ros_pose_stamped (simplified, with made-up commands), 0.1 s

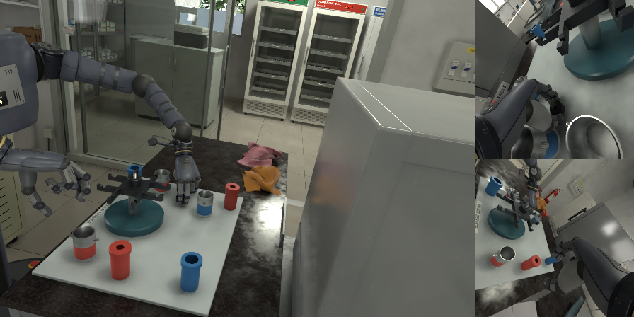R 525 -270 227, 34 6 -94, 53 81 24, 47, tips 15 16 124, 23 77 125, 6 77 125, -10 40 66, -21 40 59. L 610 153 27, 0 0 -100, -57 82 0, 25, tips 15 -28 124, 24 -68 125, 6 -68 125, -10 -40 64, -21 -40 58. Camera 935 -724 599, -16 90 -40, 97 23 13
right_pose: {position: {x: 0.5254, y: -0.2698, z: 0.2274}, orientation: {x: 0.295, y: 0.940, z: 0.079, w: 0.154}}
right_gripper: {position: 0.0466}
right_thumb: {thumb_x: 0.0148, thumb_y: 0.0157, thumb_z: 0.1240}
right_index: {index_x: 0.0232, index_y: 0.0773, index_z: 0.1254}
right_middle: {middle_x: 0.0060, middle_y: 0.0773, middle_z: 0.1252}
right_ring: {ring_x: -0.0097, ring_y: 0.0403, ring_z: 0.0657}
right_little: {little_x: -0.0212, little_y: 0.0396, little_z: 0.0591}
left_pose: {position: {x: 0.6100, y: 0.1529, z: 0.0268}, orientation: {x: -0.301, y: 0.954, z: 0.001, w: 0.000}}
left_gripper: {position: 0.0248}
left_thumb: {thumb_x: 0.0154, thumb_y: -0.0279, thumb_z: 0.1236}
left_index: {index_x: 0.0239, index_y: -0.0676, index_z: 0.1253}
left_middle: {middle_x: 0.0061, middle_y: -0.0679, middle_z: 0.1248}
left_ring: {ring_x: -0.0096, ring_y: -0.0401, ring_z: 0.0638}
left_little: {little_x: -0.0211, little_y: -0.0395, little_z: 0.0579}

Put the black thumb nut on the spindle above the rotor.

right_pose: {position: {x: 0.5253, y: -0.2698, z: 0.2274}, orientation: {x: 0.295, y: 0.940, z: 0.079, w: 0.154}}
right_thumb: {thumb_x: 0.0144, thumb_y: 0.0153, thumb_z: 0.1240}
right_index: {index_x: 0.0231, index_y: 0.0772, index_z: 0.1254}
right_middle: {middle_x: 0.0054, middle_y: 0.0773, middle_z: 0.1251}
right_ring: {ring_x: -0.0098, ring_y: 0.0403, ring_z: 0.0654}
right_little: {little_x: -0.0218, little_y: 0.0397, little_z: 0.0591}
left_pose: {position: {x: 0.6096, y: 0.1529, z: 0.0313}, orientation: {x: -0.301, y: 0.954, z: 0.001, w: 0.000}}
left_gripper: {position: 0.0098}
left_thumb: {thumb_x: 0.0200, thumb_y: -0.0667, thumb_z: 0.1055}
left_index: {index_x: 0.0209, index_y: -0.0445, index_z: 0.1173}
left_middle: {middle_x: 0.0052, middle_y: -0.0477, middle_z: 0.1161}
left_ring: {ring_x: -0.0096, ring_y: -0.0401, ring_z: 0.0608}
left_little: {little_x: -0.0210, little_y: -0.0395, little_z: 0.0563}
